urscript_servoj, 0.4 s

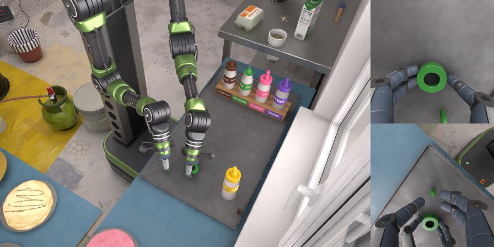R joints 11 -8 118 -19 -75 -152, 450 -330 80, 0 0 -100, -76 65 0, 26, tips 0 -22 145, 12 21 146, -12 21 147. L joints -44 37 47 23 -49 144, 533 -260 22, 0 0 -100, 33 -94 0, 48, tips 0 33 145, 12 -32 146, -12 -32 147. Torso joints 634. Base. Camera 885 -777 1137, -36 49 -79, 81 59 -1
servoj([0.1921, -0.1354, 2.0671, -0.3347, -1.3114, -2.6501]) # right
rq_move(202) # right
set_thumb([0.000, -0.022, 0.145]) # right
set_index([0.012, 0.021, 0.146]) # right
set_middle([-0.012, 0.021, 0.147]) # right
servoj([-0.7672, 0.6492, 0.8144, 0.3928, -0.8518, 2.5106]) # left
rq_move(158) # left
set_thumb([0.000, 0.033, 0.145]) # left
set_index([0.012, -0.032, 0.146]) # left
set_middle([-0.012, -0.032, 0.147]) # left
set_torso([0.634])
set_base([0.000, 0.000, 0.0000])

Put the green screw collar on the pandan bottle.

servoj([0.1878, -0.1430, 2.0487, -0.3393, -1.2854, -2.6359]) # right
set_middle([-0.012, 0.021, 0.146]) # right
servoj([-0.7675, 0.6525, 0.8088, 0.3988, -0.8541, 2.5001]) # left
rq_move(197) # left
set_thumb([0.000, 0.012, 0.139]) # left
set_index([0.012, -0.017, 0.144]) # left
set_middle([-0.012, -0.015, 0.143]) # left
set_base([0.000, 0.000, 0.0004])
